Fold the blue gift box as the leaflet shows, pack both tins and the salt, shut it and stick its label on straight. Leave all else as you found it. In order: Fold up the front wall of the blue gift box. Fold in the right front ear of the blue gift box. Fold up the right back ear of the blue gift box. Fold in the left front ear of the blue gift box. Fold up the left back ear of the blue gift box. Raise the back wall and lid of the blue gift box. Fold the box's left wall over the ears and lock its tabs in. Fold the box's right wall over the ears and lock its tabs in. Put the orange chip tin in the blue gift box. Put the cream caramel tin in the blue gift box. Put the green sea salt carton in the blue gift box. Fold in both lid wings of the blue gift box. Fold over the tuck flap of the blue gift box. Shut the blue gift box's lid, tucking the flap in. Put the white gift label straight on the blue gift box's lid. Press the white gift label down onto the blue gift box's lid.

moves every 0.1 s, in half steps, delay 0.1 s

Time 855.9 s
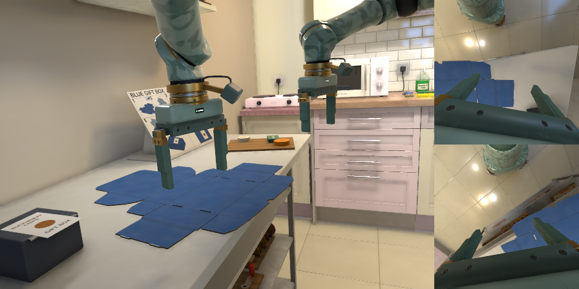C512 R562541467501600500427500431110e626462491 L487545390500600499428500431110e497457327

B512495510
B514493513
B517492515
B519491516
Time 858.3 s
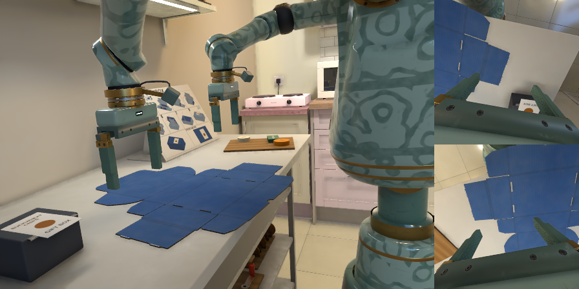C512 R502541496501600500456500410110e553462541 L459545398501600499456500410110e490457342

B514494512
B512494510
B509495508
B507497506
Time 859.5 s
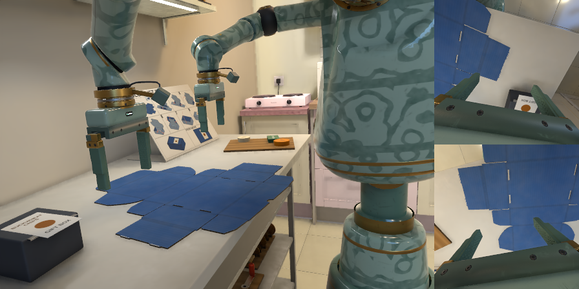C512 R494541498501600500460500408110e544462545 L455545398501600499460500408110e489457344

R507502491496504498500
R512504483488508497500e505502506
R517506474481514496500e509502511
R524506463477520492500e509506511
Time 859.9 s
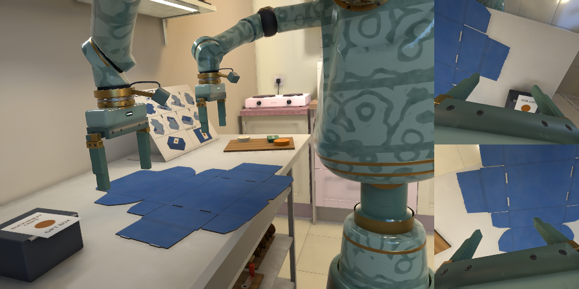C512 R495541496502600495457497410110e544462545 L455545398501600499460500408110e489457344

R531504452471526489500e511508513
R532500444464534488500e518508520
R535496438458542485500e518512520
R535488432453548479500e523514524
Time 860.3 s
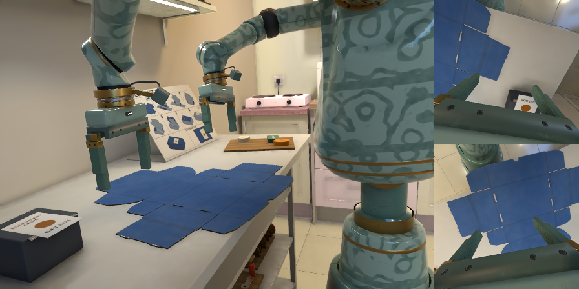C512 R502542484506595470436480426110e548465549 L455545398501600499460500408110e489457344

R530478428451556473500e523516522
R526468429448564466500e527516525
R517460436445572460500e529516525
R506454447445578454500e533520527
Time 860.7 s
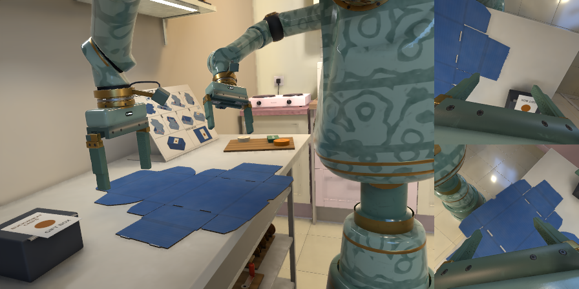C512 R507538471504579439410477463110e552467553 L455545398501600499460500408110e489457344

R494450460444582446500e535522526
R481454478445586438500e537518528
R473462497446590433500e539520526
R468476516450592429500e541520526
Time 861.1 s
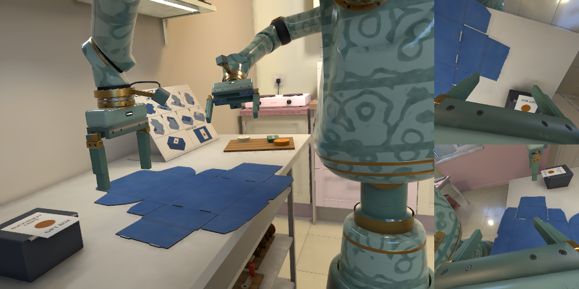C512 R505527462480548415408522534110e561471560 L455545398501600499460500408110e489457344

R470492536451592425500e541522522
R476512553453592421500e543516523
R485532566457590420500e543516521
R502550572463588422500
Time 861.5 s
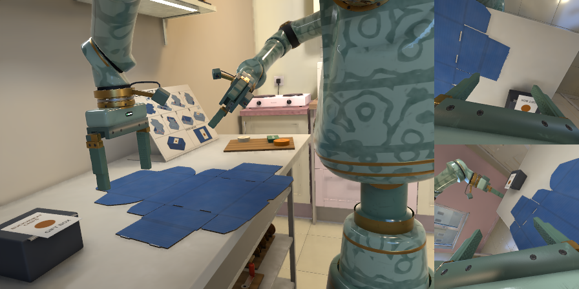C512 R499527471447541426475576560110e570474564 L455545398501600499460500408110e489457344

R520560574467584423500
R540568572472580425500
R556570568478574428500
R571568561483568434500
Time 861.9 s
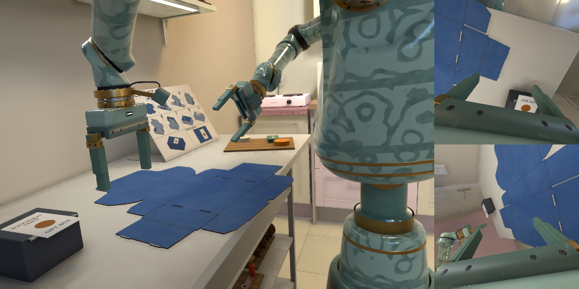C512 R505541487437561452554579530110e578476568 L455545398501600499460500408110e489457344

R580562552487562437500
R583554543492554443500
R582544535494548448500
R578534528497540456500e523506504
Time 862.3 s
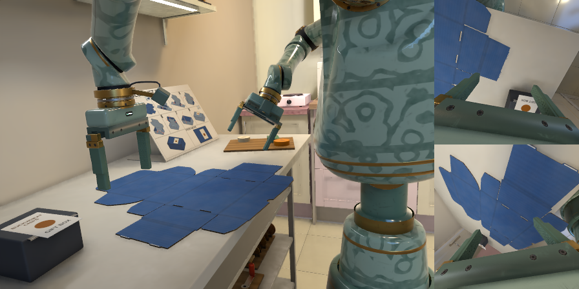C512 R523554498453583471588546491110e585477570 L455545398501600499460500408110e489457344

R569526521500530464500e519506504
R556518516501524472500e512502503
R541512510502518478500e508502503
R527506505500510486500e504502500
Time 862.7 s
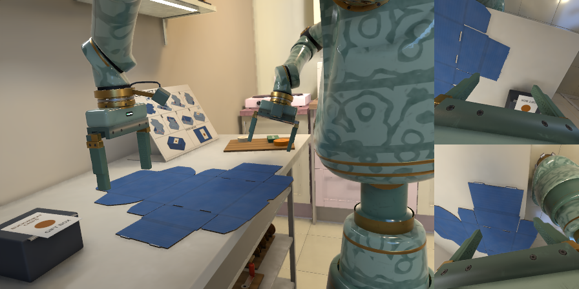C512 R537559502470593479592523469110e589478570 L455545398501600499460500408110e489457344

R512502503e500498500
Re500498500
R500500500500500500500
hold
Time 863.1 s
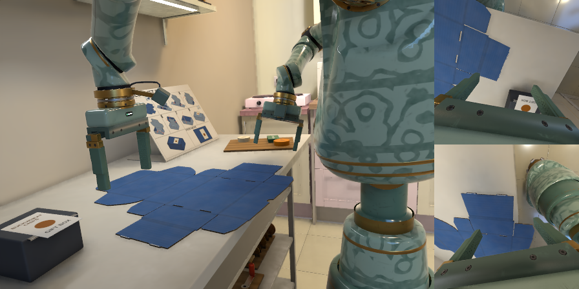C512 R539560503474594480592519467110e589478570 L455545398501600499460500408110e489457344

R500500498500500500463
R510510479500502498500 L511512523502502502500e495512509
R524526447500504496460 L524530558503506506500e483526526
R534538426497504494464 L535542577505510510500
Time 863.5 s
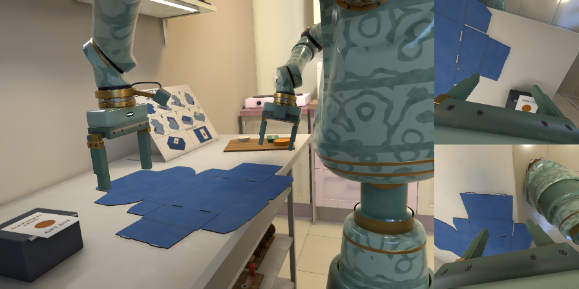C512 R540561501474595480592518466073e587479570 L456546400500600500460500408110e489458344

R536540422497506492460 L537546582505510510500
R536538422497506492463 L537544584507510509500
R538540421497506494500 L539544584507510509500
R528528441498504496500 L537544582507510511500
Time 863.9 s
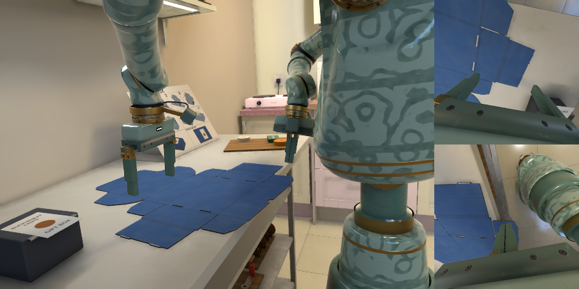C512 R548571482479595479592512462000e575497559 L465557420493600504452500412110e482465359

R513510474 L537544584505510511500
R504502496 L535544583505510510500
L535544579507510509500
L529544561507508507500
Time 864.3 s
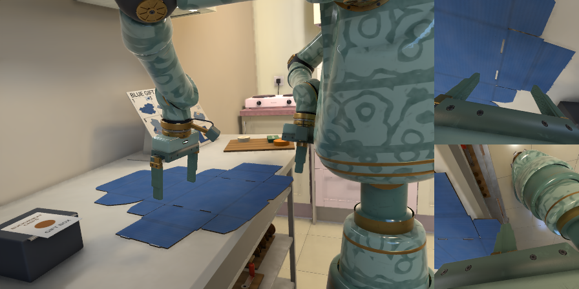C512 R551573477480596479591511460000e574500557 L473567438486599509446500416110e479473375

L519544542505506506500e501532546
L509544523
L503546508
L510534515500494500500
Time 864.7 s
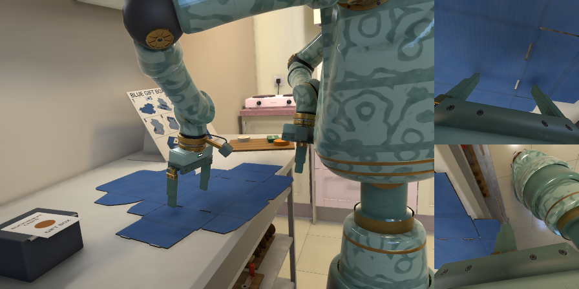C512 R551573477480596479591511460000e574500557 L477576446483598512443500418110e479479381

L522520532500488500500
L531520547500482498500
L536522552500480498500
L536522552500480498500
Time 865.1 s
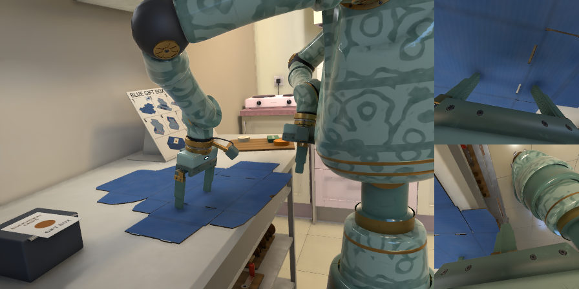C512 R551573476480596479591511460000e574500557 L481577453481598510451500413110e480482391

L538522550500480498500
L526524535500486498500
L509528507500496498500
L499528494500502498500
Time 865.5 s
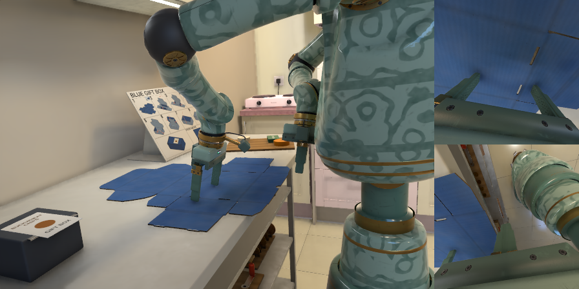C512 R551573476479596479591511460000e574500557 L486577462480598508461500408110e482484399

L499528492
hold
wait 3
R494500501
hold
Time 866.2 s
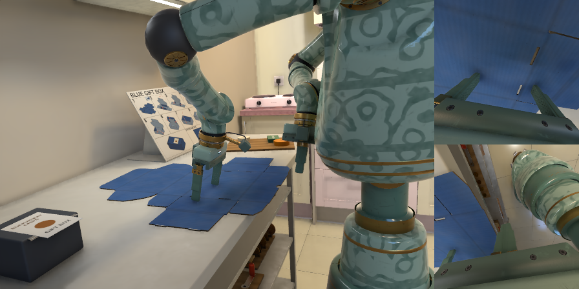C512 R551573477479596479591511460000e574500557 L486577462480598508461500408110e482484398

hold
R496502502
R489514509
R482528516500498498500
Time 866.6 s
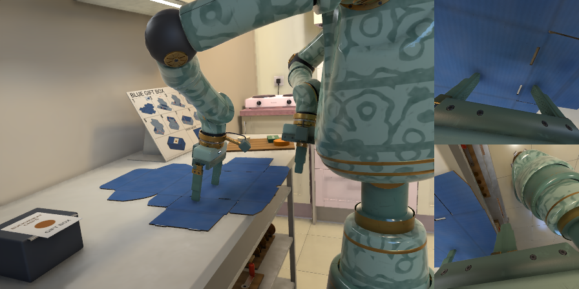C512 R551574477479595479591511460000e574500557 L486577462480598508461500408110e482484399

R478536519
R478534519500498500500
R477520515
R477502511
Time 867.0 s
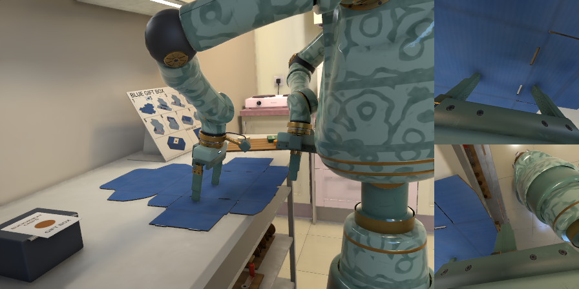C512 R547581481480596478592510462000e574500558 L486577462480598508461500408110e482484398

R481482506
R485466506
R477454509e485466510
R469448509
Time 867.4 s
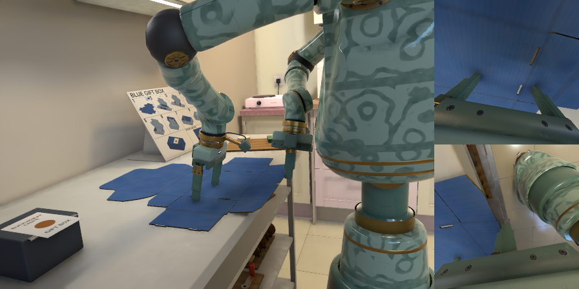C512 R544576482481596478592510462000e572495559 L486577462480598508461500408110e482484398

R459446513
R450452518
R438462521
R430474524
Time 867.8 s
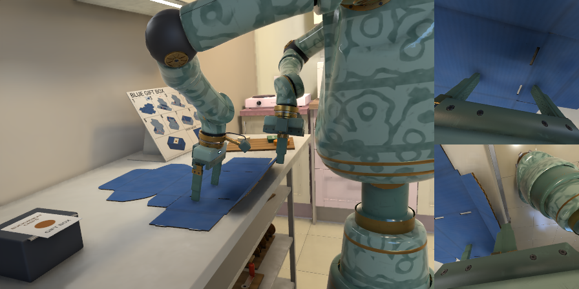C512 R537565485481596478592509462000e569486561 L486577462480598508461500408110e482485398

R428488520
R433500515
R443508512
R449516514
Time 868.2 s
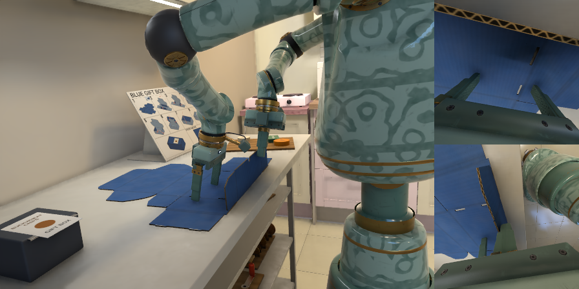C512 R524563489481596478592510462000e565482560 L486577462480598508461500408110e482484398

R461518510
R473516507
R484508504
R496504504502500500500
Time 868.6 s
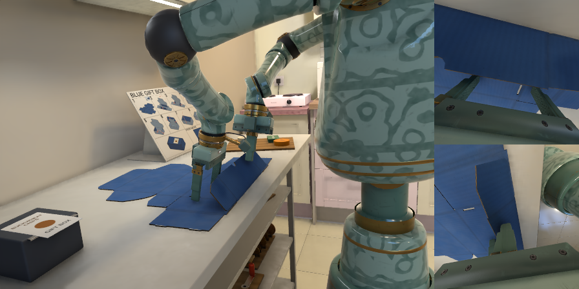C512 R518566491481596478592510462000e563483559 L486577462480598508461500408110e482484398

R526512513506500495500
R557522526509500489500
R576528536509502487500
R577526544509502487500
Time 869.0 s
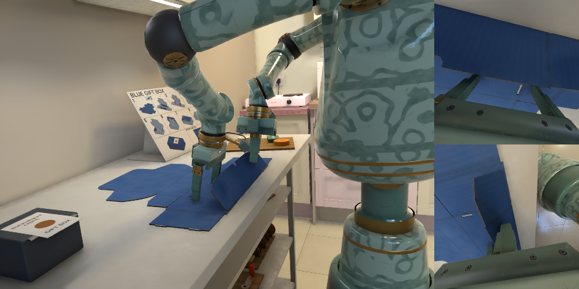C512 R526569495485597482592507462000e568483562 L486577462480598508461500408110e482484398

R563524557509500487500
R541520566507500487500
R500516556503500492500
R460516539502500496500
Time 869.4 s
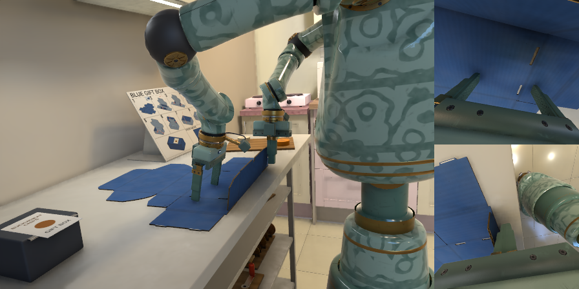C512 R538574507494599487592501462000e577482566 L486577462480598508461500408110e482484398

R434508517e458494483
R423498498
R427490478
R437486459
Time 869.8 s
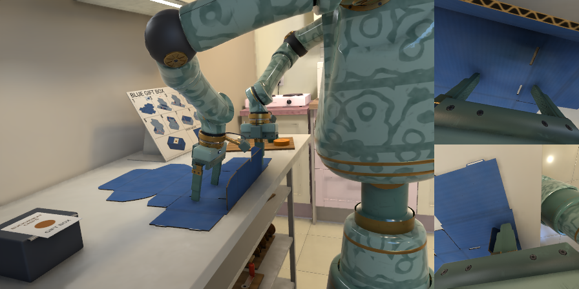C512 R524575510495599487592500462000e566481561 L486577462480598508461500408110e482484398

R455484443
R475484434
R497486432
R513486432
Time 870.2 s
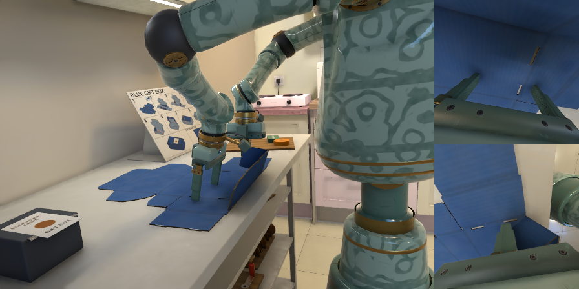C512 R516571497495599488592500462000e556481554 L486577462480598508461500408110e482484398

R526486441
R531488454
R519492476
R500498496
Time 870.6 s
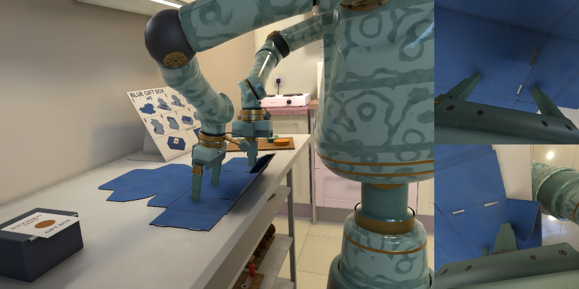C512 R522568486494599488592500462000e553481551 L486577462480598508461500408110e482484398

R464508520500500498500
R434514539502500498500
R423514551504500498500
R426512558504500498500
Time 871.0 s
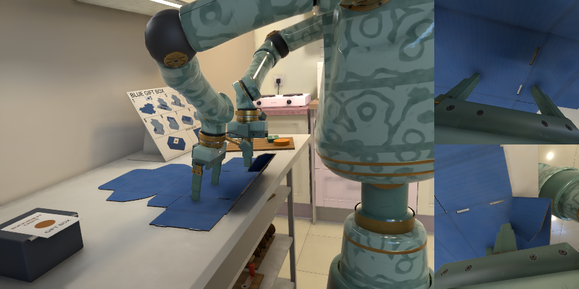C512 R513570491496599489592500462000e551481550 L486577462480598508461500408110e482484398

R443512567508500497500
R458510577510500497500
R471506588512500497500
R482506595512500497500e509486513
